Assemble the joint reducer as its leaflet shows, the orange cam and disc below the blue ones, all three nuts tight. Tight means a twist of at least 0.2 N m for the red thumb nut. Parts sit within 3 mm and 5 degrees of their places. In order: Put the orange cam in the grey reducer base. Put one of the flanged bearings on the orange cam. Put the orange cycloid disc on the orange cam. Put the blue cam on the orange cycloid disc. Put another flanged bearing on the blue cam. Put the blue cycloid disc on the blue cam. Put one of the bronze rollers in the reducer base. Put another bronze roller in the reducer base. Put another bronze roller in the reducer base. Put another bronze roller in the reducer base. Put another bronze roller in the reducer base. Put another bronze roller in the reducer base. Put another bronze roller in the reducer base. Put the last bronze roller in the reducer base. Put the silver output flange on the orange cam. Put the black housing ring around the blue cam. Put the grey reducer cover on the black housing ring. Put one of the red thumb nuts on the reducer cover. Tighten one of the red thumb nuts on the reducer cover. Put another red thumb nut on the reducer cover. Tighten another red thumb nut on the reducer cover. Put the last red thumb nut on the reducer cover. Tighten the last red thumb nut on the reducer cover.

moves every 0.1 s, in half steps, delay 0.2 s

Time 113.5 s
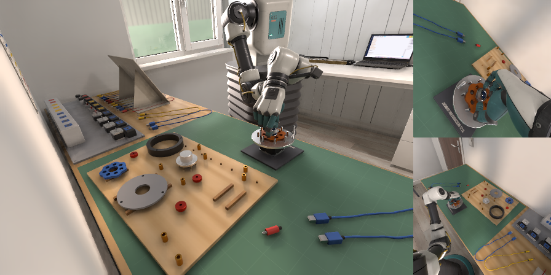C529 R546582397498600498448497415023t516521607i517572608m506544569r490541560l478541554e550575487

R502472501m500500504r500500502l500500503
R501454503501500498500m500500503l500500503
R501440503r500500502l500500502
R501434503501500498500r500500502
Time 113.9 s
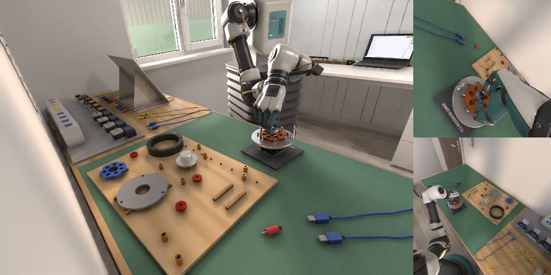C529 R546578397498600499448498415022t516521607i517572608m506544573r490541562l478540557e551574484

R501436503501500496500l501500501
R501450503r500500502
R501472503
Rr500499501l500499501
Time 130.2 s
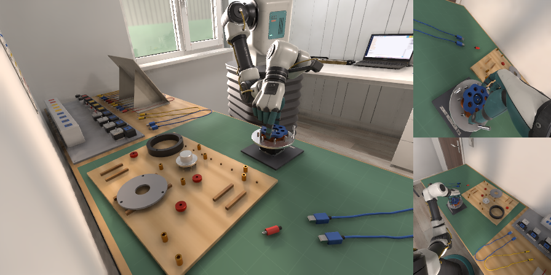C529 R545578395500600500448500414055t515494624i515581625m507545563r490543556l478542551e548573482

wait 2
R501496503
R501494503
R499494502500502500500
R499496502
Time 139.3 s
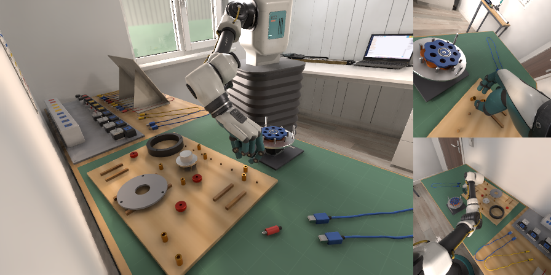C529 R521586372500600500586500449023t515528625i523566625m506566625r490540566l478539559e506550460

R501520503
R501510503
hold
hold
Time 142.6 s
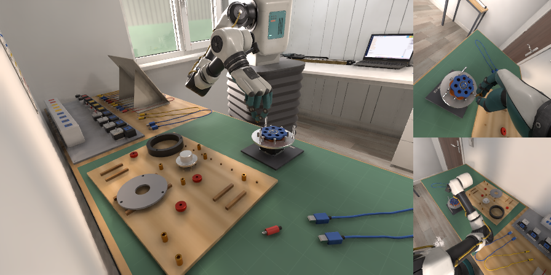C529 R537565401500600499555499417003t515538624i523556625m506556625r490543556l478542551e492559480

R517534528503514499500
R508534512500506500500
R503526503
hold
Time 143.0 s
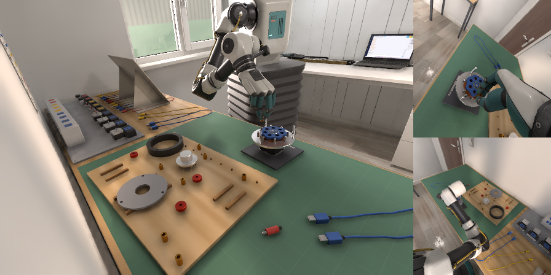C529 R540571406500600500548500412003t515538624i523556625m506556625r490543556l478542551e497567486

hold
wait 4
R504498501
hold
hold
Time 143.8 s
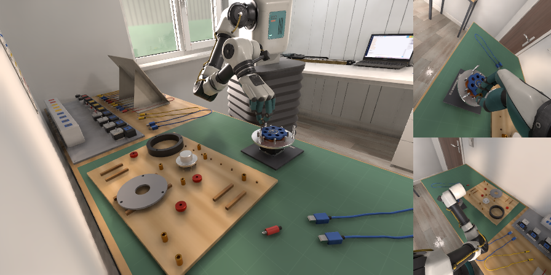C529 R540573406500600500548500412003t515538624i523556625m506556625r490543556l478542551e498568487

hold
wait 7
Ri500497500
hold
hold
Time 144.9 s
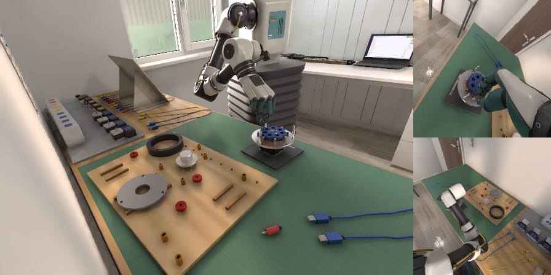C529 R540573406500600500548500412003t515538624i524557625m506556625r490543556l478542551e498568487

hold
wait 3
R501498503
R501502503
R499508504i499496498
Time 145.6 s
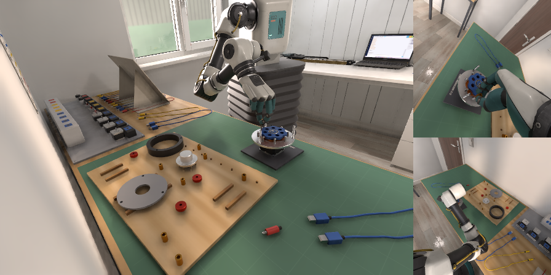C529 R540573406500600500548500412003t516538624i524557626m507556625r490543556l478542551e498568487

R501508503
R501504503
R504502501
R502502501
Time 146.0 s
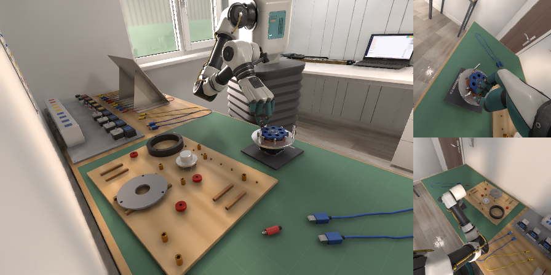C529 R540575406500600500548500412003t515538624i524556625m507556625r490543556l478542551e498568489

R502502501
R501502503
R501502503
hold
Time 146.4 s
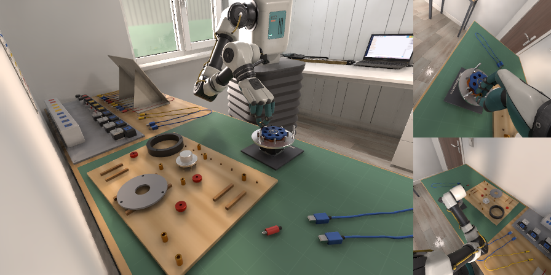C529 R539576406500600500548500412003t515538624i524556625m507556625r490543556l478542551e498568489

R502500501
hold
hold
hold
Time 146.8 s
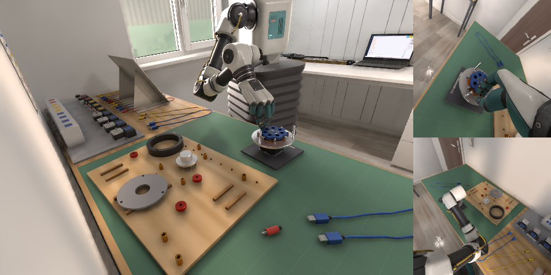C529 R539577406500600500548500412003t515538624i524556625m507556625r490543556l478542551e498569490

hold
Rt501506498m499497499
Rt500503499i500499499m500499499
Rt500499500i500501500m500501500
Rt500497500i500503500m501503500
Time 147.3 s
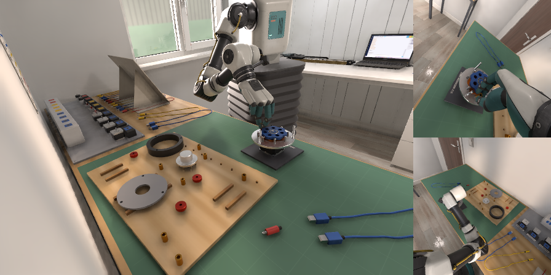C529 R539577406500600500548500412004t515538624i524557625m506556625r490543556l478542551e498569490

Rt500495500i500504500m500505500
Rt500491500i500509500m500509500r500499502l500499501
Ri500507500r500498506l501498505
Rr500498504l500499504
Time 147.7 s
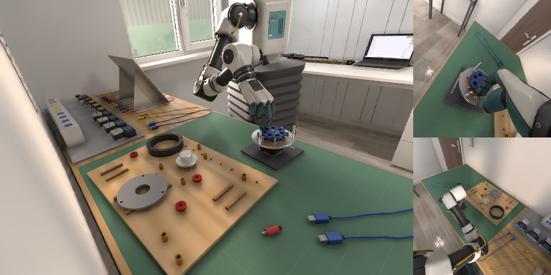C529 R539577406500600500548500412018t515531624i524564625m506563625r490543557l478541551e498569490

Rr500497504l501498504
Rr500498504l500499504
R504494501l501499504
R504480501
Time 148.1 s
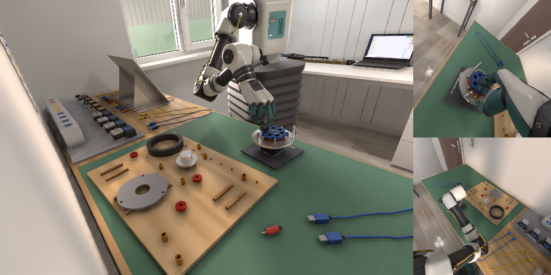C529 R539577406500600500548500412023t515528624i524566625m506566625r490540562l479539556e498569490

R502458501r500500502
R493442485l500500501
R481436461r500501501
R468454432r500501501
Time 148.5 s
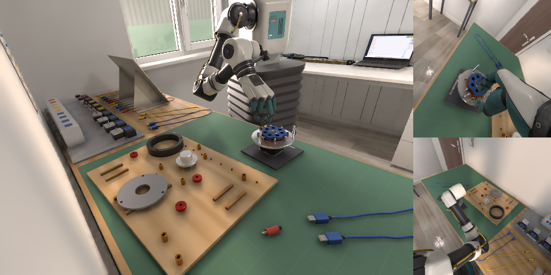C529 R538568404500600499548500412024t515528624i524566625m506566625r490539565l479539559e497566485

R456478411
R452502399501498498500
R454516401
R457528409
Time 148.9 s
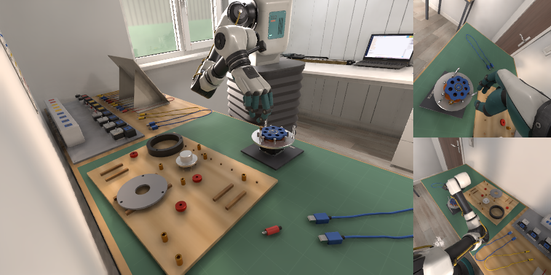C529 R529566385501600501549500413024t515528624i524566625m506566625r491540566l479539560e498558473

R462534420
R469538435
R475538448
R481534461
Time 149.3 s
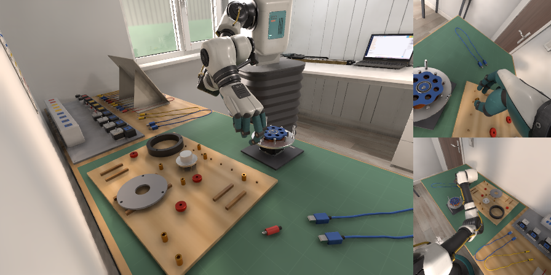C529 R522572371501600501549500413024t515528624i524566625m506566625r491540566l479539560e505554464

R485526471
R493516485
R498504495
R501498503499498502500
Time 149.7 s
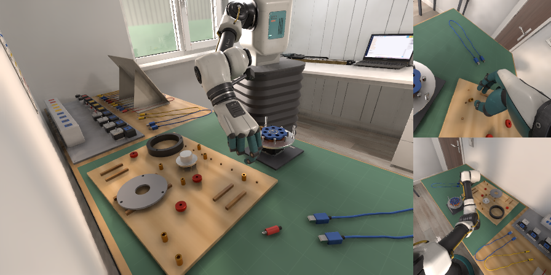C529 R519578364501600501549500413024t515528624i524566625m506566625r491540566l479539560e509551460

hold
hold
hold
hold
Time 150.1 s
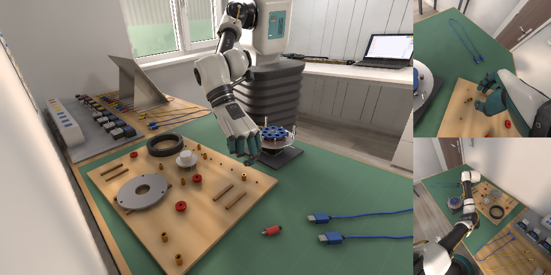C529 R519578364500600500549500413024t515528624i524566625m506566625r491540566l479539560e509551460

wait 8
R499516502
R499534504
R500542504500502500500
R501538503
R501532503
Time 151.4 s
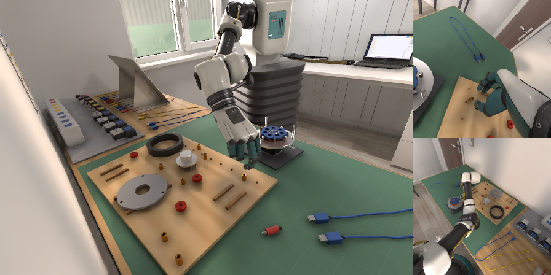C529 R519584364500600501549500413024t515528624i524566625m506566625r491540566l479539560e510553461

R501526503
R501520503
R501514503
R500508504
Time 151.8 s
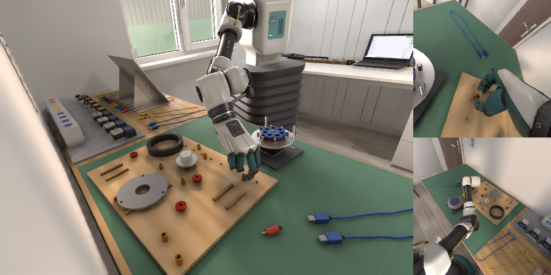C529 R519591364500600500549500413024t515528624i524566625m506566625r491540566l479539560e511554462

hold
hold
hold
Rt500504500i499496500m500496500
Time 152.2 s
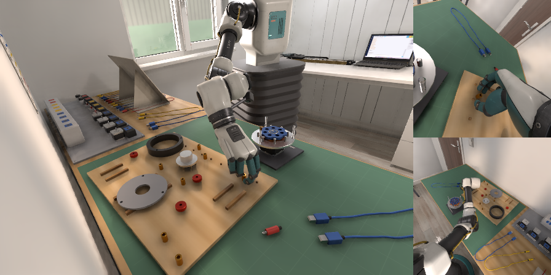C529 R519592364500600500549500413024t515528624i524566625m506566625r491540566l479539560e511555463

hold
Rt500504500i500496500m500496500
Rt500503500i500496500m500496500
Rt500503500i500496500m500496500
Rt499503500i500496500m500496500
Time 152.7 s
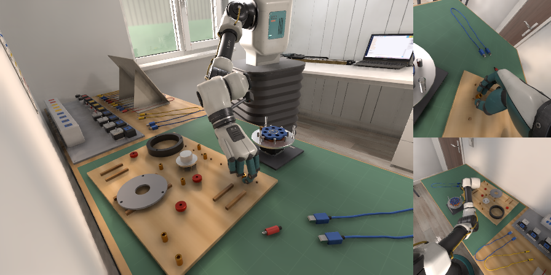C529 R519592364500600500549500413015t516532624i524561625m506562625r491540566l479539560e511555463

Rt499503500i500496500m500495500
Rt500504500i500496500m500495500
Rt500504500i500495500m500495500
Rt500499500i500497500m499500500
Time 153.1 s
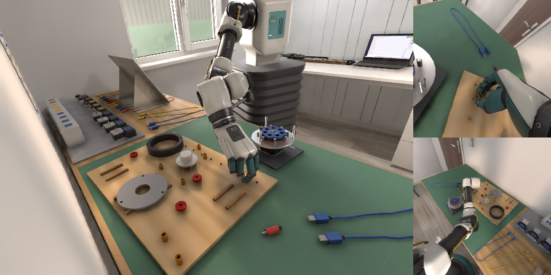C529 R519592364500600500549500413006t515535624i524557625m506556625r491540566l479539560e511555463

Rt500504499i499499499m500499499
R501496503t501509497i499498498m500497498r500500497l500500497
Rt501508498i499499499l501500497
Rt501506498i500497499
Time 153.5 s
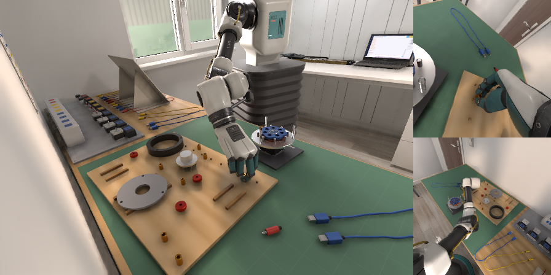C529 R519592364500600500549500413005t515535624i524555625m506555625r491540566l479539560e511555463

R501486503r500500497l501501497
R501470503
R501450503r499500497
R501434503500498500500i499497499r499501498l500501498
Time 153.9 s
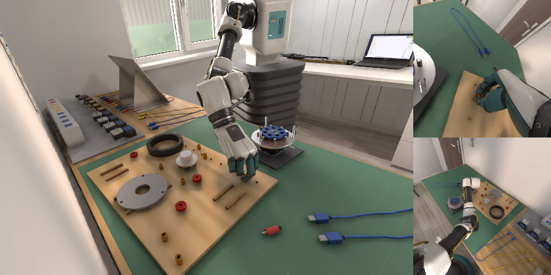C529 R519591364500600500549500413004t515537624i524556625m507555625r491540562l479540556e510554462

R506422513500494500500r500501498
R516414532500490500500r500501498
R528422557500486500500t501506498r500501498l500501499
R537438578500484500500t501507498i499496499m499496498l500501499
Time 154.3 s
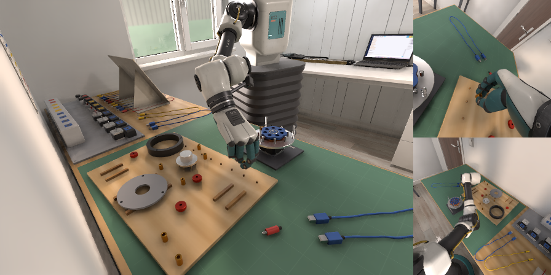C529 R519578365500600500551500414004t515537624i524556625m507555625r490541559l479541553e507552462

R544458593500484500500r500501498l500501498
R547470597500484500500
R547480592503484499500t501507498r500501499
R541490584503486499500
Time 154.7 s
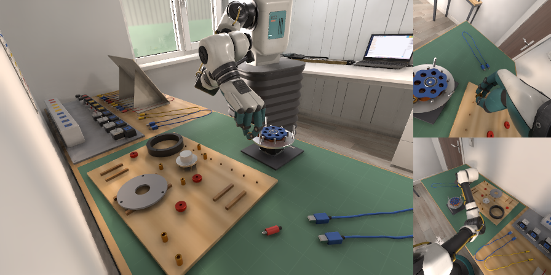C529 R528566383499600499561499421003t515537624i524556625m506554625r490542557l478542551e497555470

R535506571503488499500
R525524552503490499500
R517534530501492498500
R508536514
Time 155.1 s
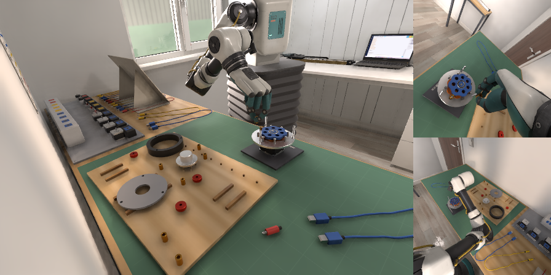C529 R534566396499600499567500426003t515537624i524556625m506554625r490543556l478542551e490557479

R505526504
hold
hold
hold
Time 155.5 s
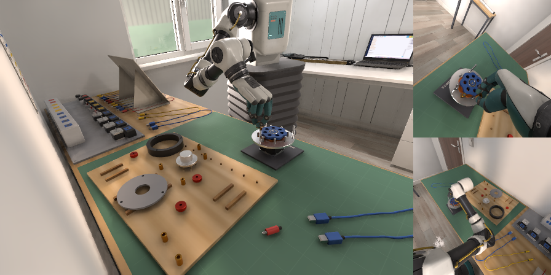C529 R535573399500600500569499428003t515537624i524556625m506554625r490543556l478542551e490559482

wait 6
R501500503t500507498i499495498m500497499r499501499
R501504503
R499508502
R501508503502500501500
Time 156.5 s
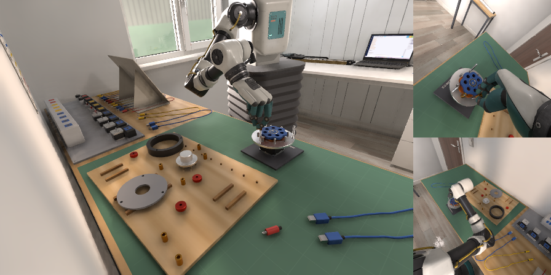C529 R535574399500600500569499427003t515537624i524555625m506554625r490543556l478542551e490559482

R501504503
R501502503
R501502503
R501502503
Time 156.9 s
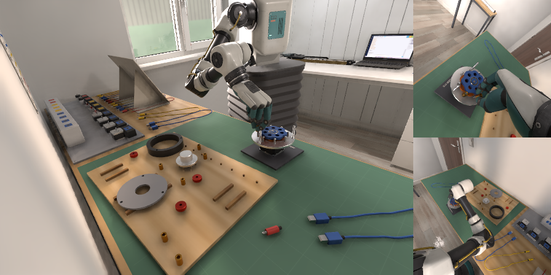C529 R535575399500600500569500427003t514537624i524555625m506554625r490543556l478542551e490560482

R504502501
R504502501
R502496501
hold
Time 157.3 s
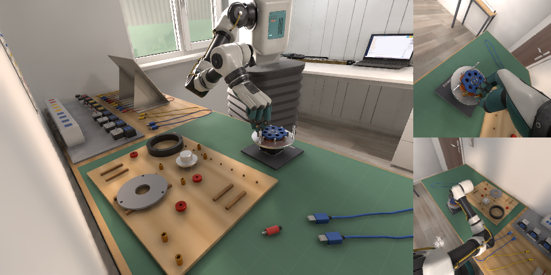C529 R535576399500600500569500427003t514537624i524555625m506554625r490543556l478542551e491560483

hold
hold
hold
hold
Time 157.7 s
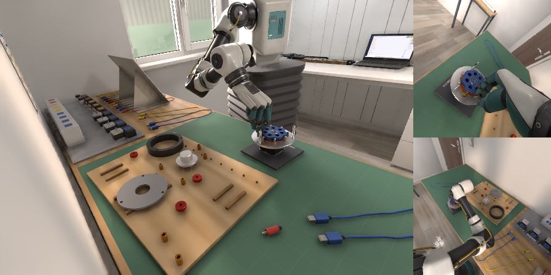C529 R535576399500600501569500427003t514537624i524555625m506554625r490543556l478542551e491560483

hold
hold
hold
hold
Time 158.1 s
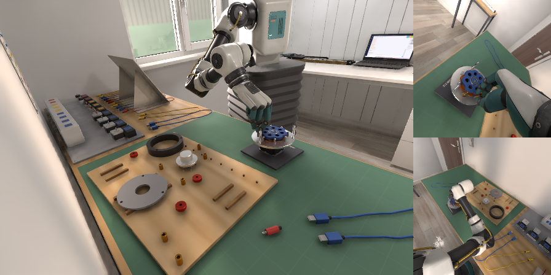C529 R535576399500600500569500427003t514537624i524555625m506554625r490543556l478542551e491560483

hold
R503494503t502508498
hold
R504496501
R502498501
R502500501
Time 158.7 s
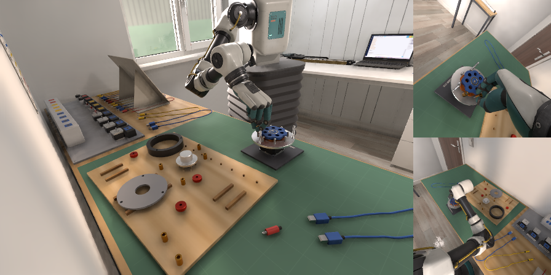C529 R535576399500600500569500427003t515537624i524555625m506554625r490543556l478542551e491560482

R501502503
R503504503
hold
R502500501
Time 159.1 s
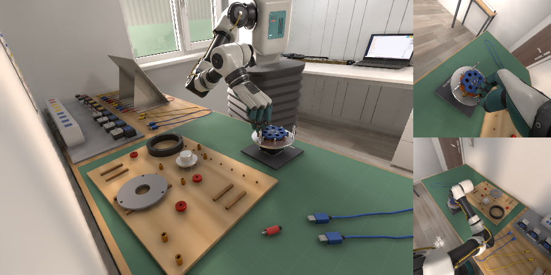C529 R535576399500600500569500427003t515537624i524555625m506554625r490543556l478542551e491560483

hold
hold
hold
hold
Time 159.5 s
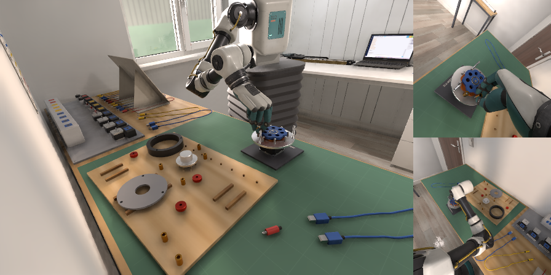C529 R535577399500600500569500427003t515537624i524555625m506554625r490543556l478542551e491560483

Rt501505498i499497499m500498499
Rt500502500i500499500m500499500
Rt500499500i500501500m500501500
Rt500497500i500503500m500504500
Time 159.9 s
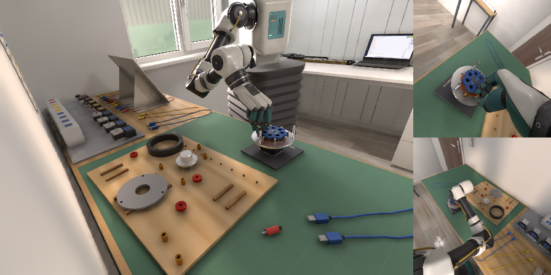C529 R535577399500600500569500427003t515537624i524555625m506554625r490543556l478542551e491560483

Rt500495500i500506500m500507500r500500501
Rt500490500i501511500m500512500r500500503l500500503
Rt500494500i500508500m500508500r500498506l501498505
Rr501496505l501497504
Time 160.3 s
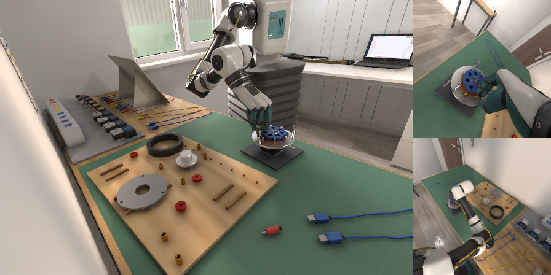C529 R535577399500600500569500427015t515531624i524561625m506562625r490543557l478542552e491560483

Rr500498505l501498504
Rr500499504l500500503
Rl500500503
Rr500500502
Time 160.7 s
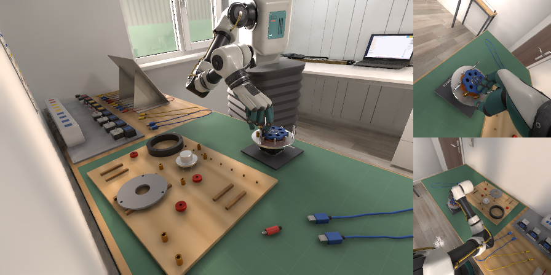C529 R535577399500600500569500427023t515528624i524566625m506566625r490540564l479539557e491560483

R501490503
R501472503r500500501l500500501
R497452501499496502500
R479440499500488500500
